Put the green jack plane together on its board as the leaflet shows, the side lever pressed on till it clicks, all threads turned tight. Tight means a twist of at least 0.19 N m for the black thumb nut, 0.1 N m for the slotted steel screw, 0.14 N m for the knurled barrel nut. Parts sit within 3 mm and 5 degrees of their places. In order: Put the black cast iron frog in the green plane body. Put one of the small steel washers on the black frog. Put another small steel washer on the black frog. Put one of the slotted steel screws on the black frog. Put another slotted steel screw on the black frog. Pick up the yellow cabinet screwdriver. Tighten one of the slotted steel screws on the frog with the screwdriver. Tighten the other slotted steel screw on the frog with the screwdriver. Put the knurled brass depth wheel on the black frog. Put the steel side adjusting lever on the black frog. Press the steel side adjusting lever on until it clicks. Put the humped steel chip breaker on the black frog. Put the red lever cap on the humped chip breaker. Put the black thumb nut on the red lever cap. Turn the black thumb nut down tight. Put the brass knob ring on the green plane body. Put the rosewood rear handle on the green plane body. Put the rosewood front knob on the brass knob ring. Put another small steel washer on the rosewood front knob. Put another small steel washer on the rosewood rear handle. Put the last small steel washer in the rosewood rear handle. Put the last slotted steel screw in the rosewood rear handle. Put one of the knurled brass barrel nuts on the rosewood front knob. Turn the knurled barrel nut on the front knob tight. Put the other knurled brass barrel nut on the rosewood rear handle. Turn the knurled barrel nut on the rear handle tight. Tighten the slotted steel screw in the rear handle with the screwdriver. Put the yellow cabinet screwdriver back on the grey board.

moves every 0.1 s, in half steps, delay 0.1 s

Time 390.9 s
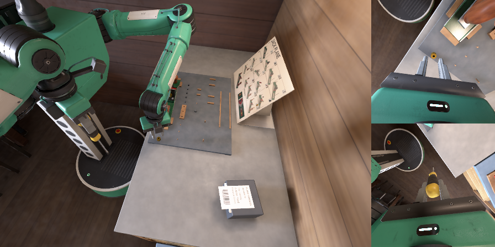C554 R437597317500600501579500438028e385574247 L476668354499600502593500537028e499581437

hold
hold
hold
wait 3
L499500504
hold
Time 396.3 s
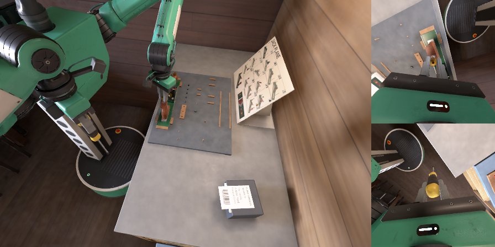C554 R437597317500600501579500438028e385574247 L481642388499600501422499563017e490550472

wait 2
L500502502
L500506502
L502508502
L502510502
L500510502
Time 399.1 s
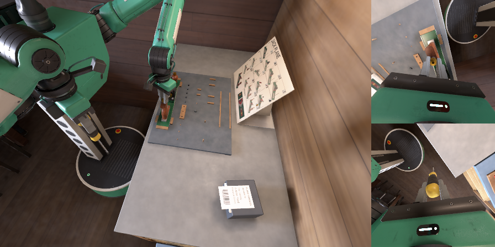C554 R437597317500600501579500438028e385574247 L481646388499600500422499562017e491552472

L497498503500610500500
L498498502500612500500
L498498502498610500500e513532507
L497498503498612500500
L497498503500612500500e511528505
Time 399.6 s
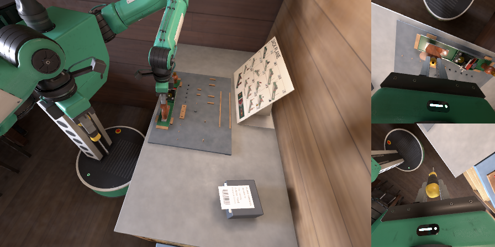C554 R437598317500600501579500438028e385574247 L481646388498600500508500600017e495560475

L497498503500612500500
L497498503500610500500e509526504
L497498503500610500500
L497498503500610500500e507522504
L499498504500610500500
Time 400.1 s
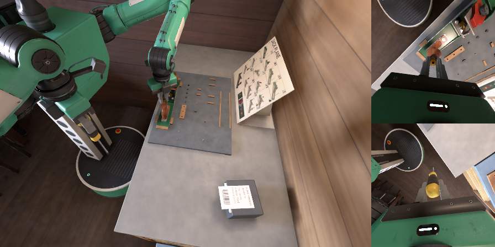C554 R437598317500600501579500438028e385574247 L481646388499600501591501541016e497567476

L499498504498610500500e505520503
L499498504498610500500
L499498504500612500500
L499498504500612500500e504518499
L499498504498612500500
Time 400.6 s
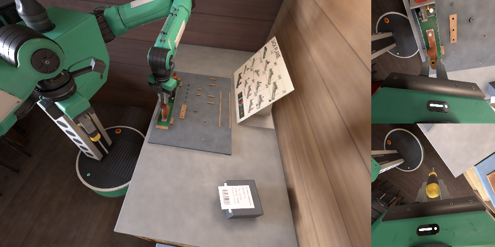C554 R437598317500600501579500438028e385574247 L481646388499600501574501433016e499574477

L499498504498610498500
L499498504500610498500e504516501
L499498504500610500500
L500498502500610500500e503514503
L500498502498612500500
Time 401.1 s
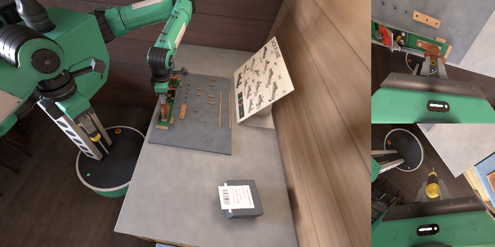C554 R437598317500600501579500438028e385575247 L481646388500600500489500401016e500578478

L500498502498610500500e503516505
L499498504498612500500
L500498502498610500500e502514500
L500498502500604500500
L500498502500564500500
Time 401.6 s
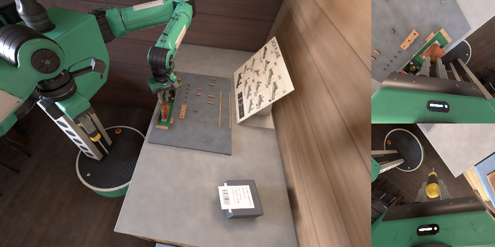C554 R437597317500600501579500438028e385574247 L481646388499600499408499462016e501582478

hold
hold
hold
L500498502498500500510
L500498502498500500509
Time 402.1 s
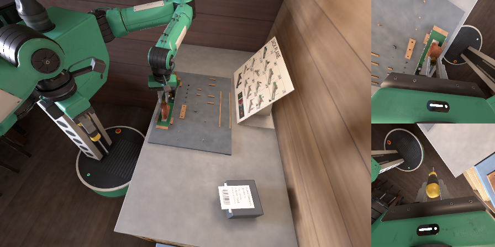C554 R437597317500600501579500438028e385574247 L481646388499600499401499489024e501583479

hold
hold
L497498503500474500500
L497498503502430500500e499490496
L498500502502400500500
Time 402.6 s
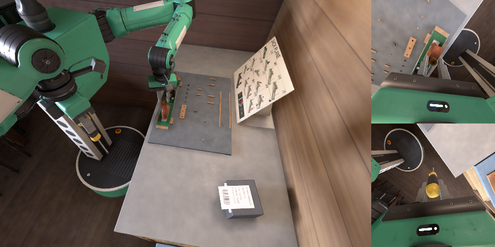C554 R437597317500600501579500438028e385574247 L481646388499600499406499465025e501582479

L498498502500390500500e497484495
L498498502500388500500
L498498502500390500500e497484495
L500498502500388500500
L499498504500388500500e497484497
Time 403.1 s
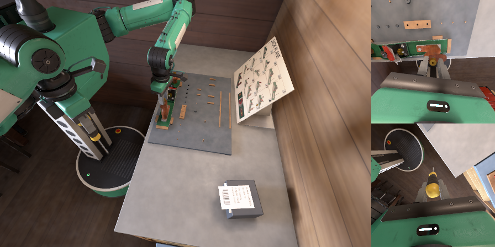C554 R437597317500600501579500438028e385575247 L481646388500600500474500404025e500579478

L500498502500390500500
L498498502500390500500e497484495
L498500502502388500500
L498498502502388500500e497482495
L500498502500390500500
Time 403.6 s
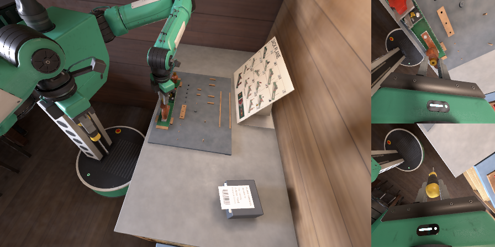C554 R437597317500600501579500438028e385574247 L481646388500600501571501430025e499574477

L499498504500390500500e496482501
L497498503500388500500
L498498502500390500500e495480497
L498500502500390502500
L500498502500390500500e493478496
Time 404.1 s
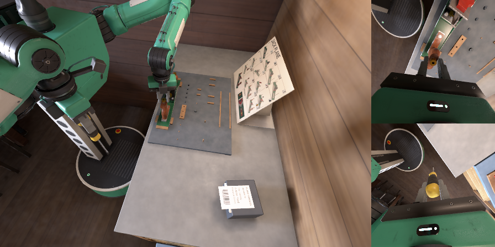C554 R437598317500600501579500438028e385575247 L481646388499600501596501528025e498569476

L498498502500390500500
L497498503500388500500e493476496
L499498504500390500500
L500498502500390500500e491476494
L498500502500388502500
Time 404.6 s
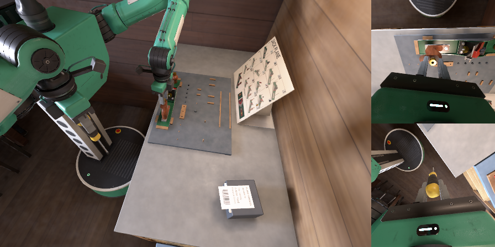C554 R437597317500600501579500438028e385574247 L481646388499600500523500597025e496562475

L498498502500390500500e489474494
L500498502500388500500
L498498502500390500500e486468489
L499498504500414500500
L497498503500460500500
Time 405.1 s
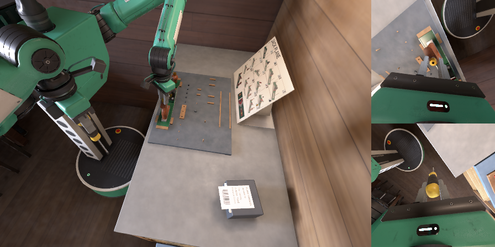C554 R437597317500600501579500438028e385574247 L481646388499600500429499570025e492554473

hold
L500500502
hold
hold
L498498502500500500475
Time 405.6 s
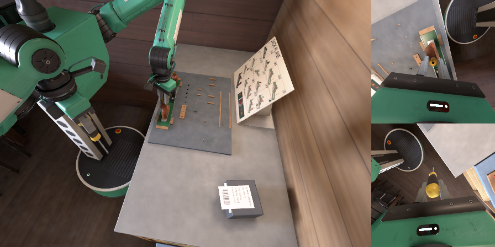C554 R437597317500600501579500438028e385574247 L481646388498600499422499562025e491553472

hold
hold
hold
L499498504498508500500
L499498504498548500500
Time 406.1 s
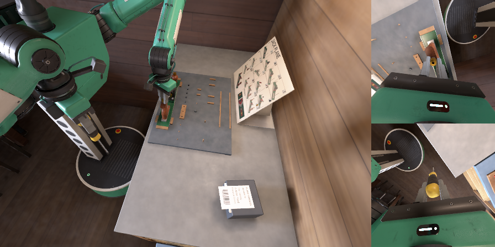C554 R437598317500600501579500438028e385574247 L481646388498600499423499564016e491553473

L499498504500588500500e513528505
L499498504500606500500
L500498502500610500500e513530505
L500498502500612500500
L498498502498610500500e511528505
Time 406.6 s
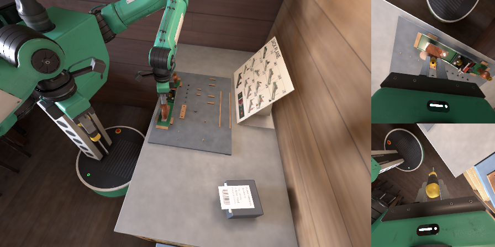C554 R437598317500600501579500438028e385575247 L481646388498600500498500600016e494559474

L499498504498610500500
L499498504498612500500e509526504
L499498504498610500500
L499498504500612500500
L500498502500612500500e508522502
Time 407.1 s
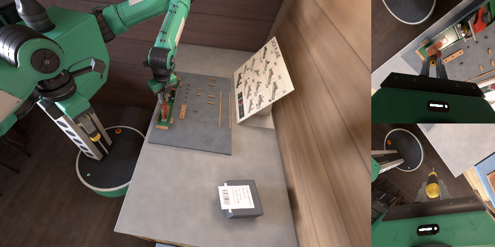C554 R437597317501600501579500438028e385574247 L481646388499600500586501550016e497566476

L500498502498610500500
L500498502498610500500e505518503
L500498502500610498500
L498498502500612498500
L498498502498610500500e503518503
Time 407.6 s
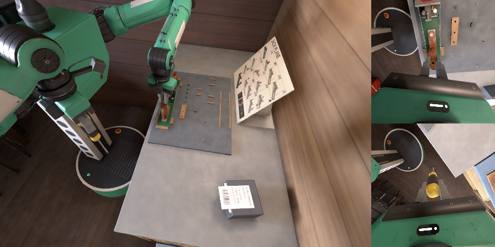C554 R437597317500600501579500438028e385574247 L481646388500600501581501441016e499573477

L498498502498610500500
L498498502498610500500
L498498502498610500500e503518503
L497498503498612500500
L497498503498612500500e503518505
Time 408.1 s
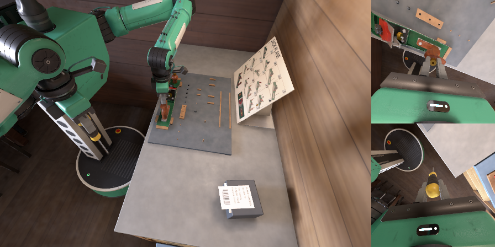C554 R437597317500600501579500438028e385575247 L481646388500600500500500400016e500577477

L497498503500612500500
L497498503500610500500e503514503
L497498503498612500500
L497498503498612500500e502514502
L497498503500604500500
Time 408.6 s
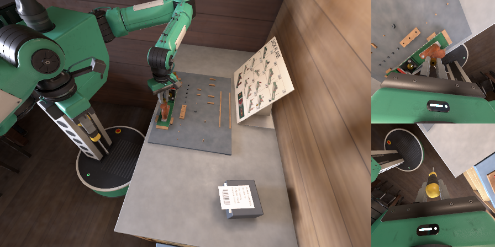C554 R437598317500600501579500438028e385574247 L481646388500600499408499461016e501582478

L499498504500564500500
L499498504500522500500
hold
hold
L499498504500498500510
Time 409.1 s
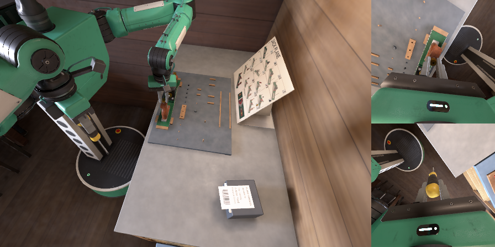C554 R437597317501600501579500438028e385574247 L481646388499600499401499489016e501583479

L499498504500498500509
hold
hold
L498498502500492500500
L498498502500454500500
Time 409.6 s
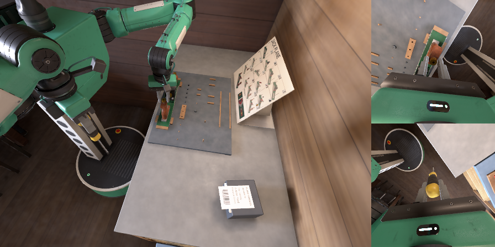C554 R437597317500600501579500438028e385574247 L481646388499600499401499488025e501583479

L498498502500412500500e498488498
L498500502500392500500
L500498502500390500500e497484495
L500498502500388500500
L498498502500388500500e497484495
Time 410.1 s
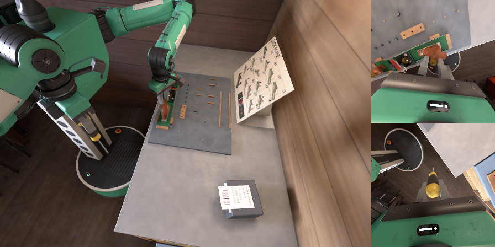C554 R437598317500600501579500438028e385574247 L481646388500600499454499411025e500579478

L498498502500390500500
L499498504500388500500e497484495
L500498502500388500500
L498498502500388500500e497484495
L497500503500390502500
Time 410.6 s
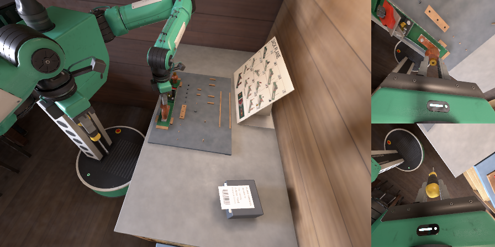C554 R437598317500600501579500438028e385574247 L481646388500600500555500417025e499575477

L500498502500390502500e496484499
L500498502500390500500
L498498502502388500500e495480493
L498500502502390500500
L498498502500388500500e495480497
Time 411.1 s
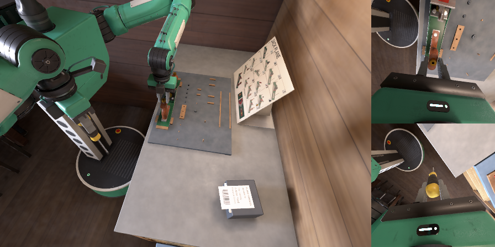C554 R437598317500600501579500438028e385575247 L481646388499600501600501507025e498570476

L497498503500390500500
L499498504500390500500e494480499
L500498502500390500500
L498498502500388500500e493478496
L498498502500390500500
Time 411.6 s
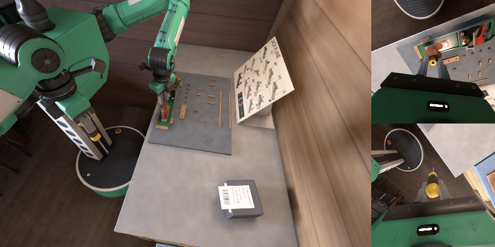C554 R437597317500600501579500438028e385574247 L481646388499600501553500585025e497565475

L499498504500388500500e491474496
L498498502498390500500
L498498502500390500500e489472494
L499500504500388502500
L500498502500396500500e487474493
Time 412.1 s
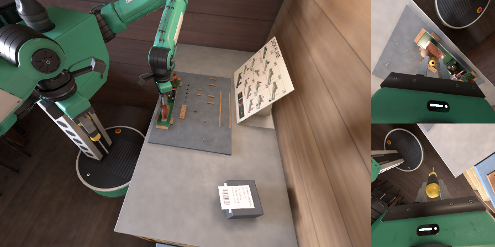C554 R437598317500600501579500438028e385574247 L481646388499600500452499588025e494558474

L498498502500436500500
L498498502500478500500
hold
hold
L500498502498500500475
hold
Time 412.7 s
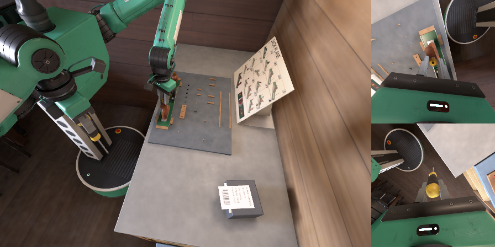C554 R437597317500600501579500438028e385575247 L481646388498600499422499562025e492554473

hold
hold
L498498502500526500500
L498498502500570500500e510518502
L498498502500602500500
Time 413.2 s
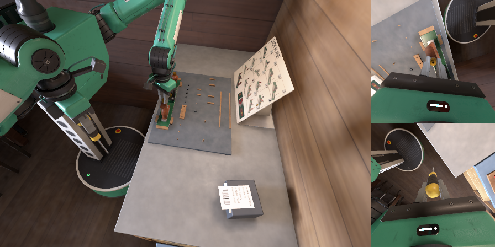C554 R437597317500600501579500438028e385575247 L481646388498600499432499573016e493556473

L498498502500612500500
L497498503498612500500e512530509
L497498503498610500500
L497498503498612500500
L497498503500610500500e510526502
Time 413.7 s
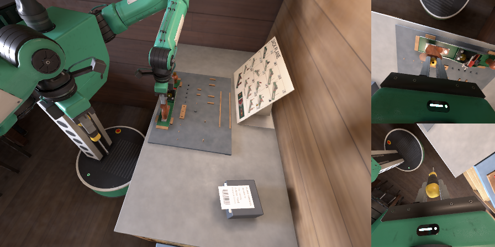C554 R437598317500600501579500438028e385574247 L481646388498600500530500595016e496564475

L497498503500610500500
L497498503498612500500e507522504
L497498503498612500500
L497498503500608500500
L499498504500610500500e506522501
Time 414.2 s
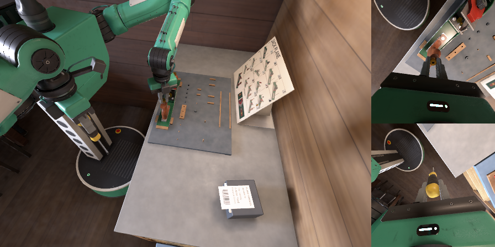C554 R437597317500600501579500438028e385574247 L481646388499600501595501531016e498568476

L499498504498610500500
L499498504498610500500e505520505
L499498504500610500500
L499498504500612500500e504518499
L499498504498612500500
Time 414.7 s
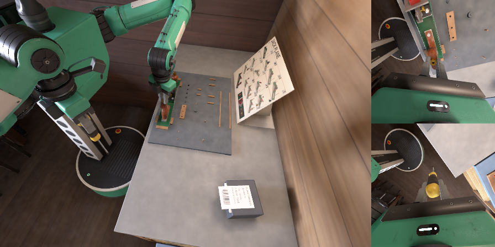C554 R437597317500600501579500438028e385574247 L481646388499600501567501426016e499575477

L499498504498612500500e503518503
L499498504498610500500
L500498502498610500500e503518503
L500498502498612500500
L500498502498612500500e502514500
